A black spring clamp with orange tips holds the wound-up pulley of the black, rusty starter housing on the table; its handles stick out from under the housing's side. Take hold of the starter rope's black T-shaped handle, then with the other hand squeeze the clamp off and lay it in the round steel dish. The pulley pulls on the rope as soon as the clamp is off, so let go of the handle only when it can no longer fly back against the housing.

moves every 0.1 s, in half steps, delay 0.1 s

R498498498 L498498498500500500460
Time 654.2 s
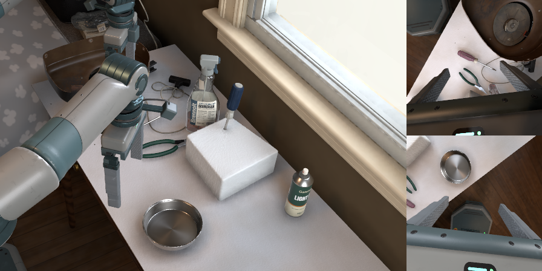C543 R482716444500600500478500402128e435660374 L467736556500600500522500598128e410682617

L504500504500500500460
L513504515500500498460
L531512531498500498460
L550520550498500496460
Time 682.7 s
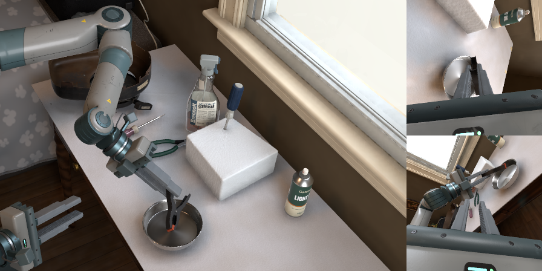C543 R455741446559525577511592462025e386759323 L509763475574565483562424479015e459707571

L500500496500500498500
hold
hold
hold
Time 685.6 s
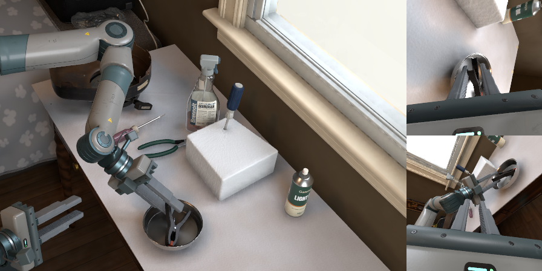C543 R455742446559525577511592462025e386759323 L510776474575565483561424479030e460716568

L464478506
L456470508e498482508
L453452510e498470510
L455434510e498456510
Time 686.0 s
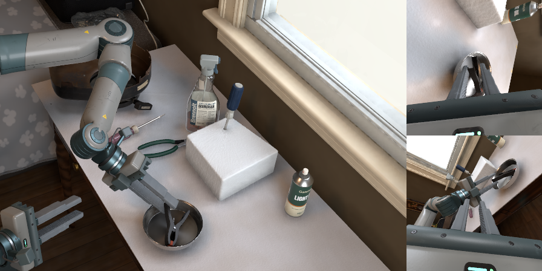C543 R455742446559525577511592462025e386759323 L504773475575564483561424479030e459714570

L466414508
L474406507500500500500
L484416503
L490434502
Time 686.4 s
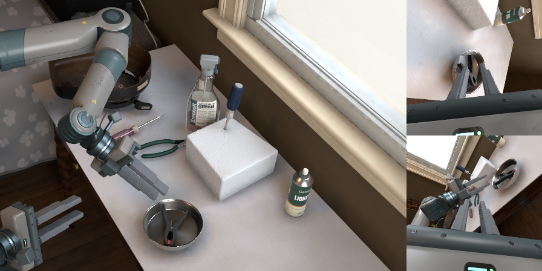C543 R455742446559525577512592462025e386759323 L499761476575564483561424479030e459707571

L494460500
hold
hold
hold
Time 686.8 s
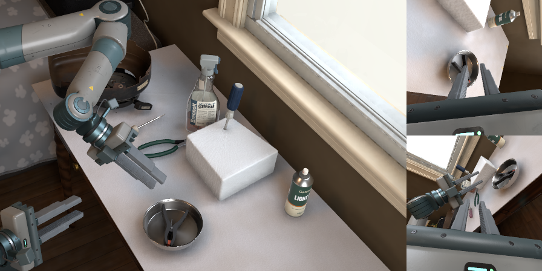C543 R455742446559525577511592462025e386759323 L498753476575565483561424479030e458702572

hold
hold
hold
hold
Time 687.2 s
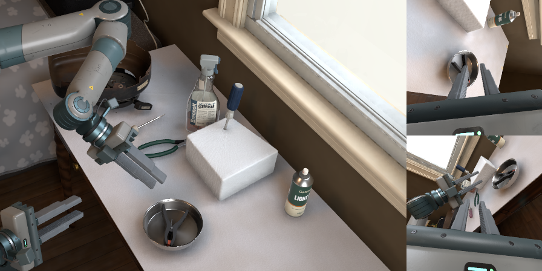C543 R455742446559525577511592462025e386759323 L498753476575564483561424479030e458702572

hold
hold
hold
hold
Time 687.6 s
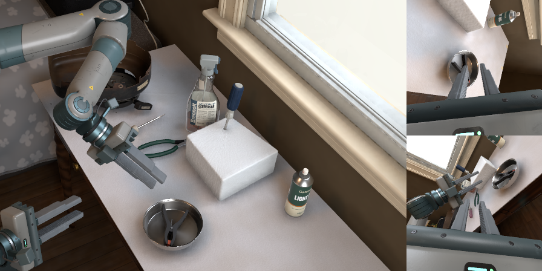C543 R455742446559525577511592462025e386759323 L498753476575564483561424479030e458702572

done
